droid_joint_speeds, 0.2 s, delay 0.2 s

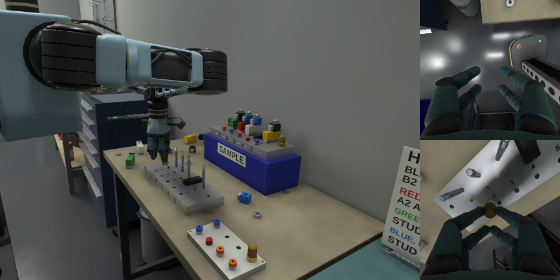R joints 85 11 -103 95 -96 78 43, 392 32 941, -1 -2 -100, -73 -68 2, 14, tips 19 -15 131, 19 16 131, -19 6 128, -19 -8 128. L joints 98 124 -99 135 -95 91 -94, 246 451 1030, 0 0 -100, -25 -97 0, 32, tips 19 24 131, 19 -24 131, -19 -24 131, -19 24 131. Torso joints 780. Base. Camera -93 -752 1288, 64 71 -30, 74 -67 2

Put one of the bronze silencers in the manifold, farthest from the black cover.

[-0.13, -0.38, -0.01, -0.72, 0.04, -0.04, -0.86, 1.00, 0.000, 0.000, 0.000, 0.000, 0.000, 0.000, 0.000, 0.000, 0.000, 0.000, 0.000, 0.000, 0.00, 0.00, 0.00, 0.01, 0.00, 0.00, 0.01, 0.71, 0.000, 0.000, 0.000, 0.000, 0.000, 0.000, 0.000, 0.000, 0.000, 0.000, 0.000, 0.000, 0.000, 0.000, 0.000, 0.00]
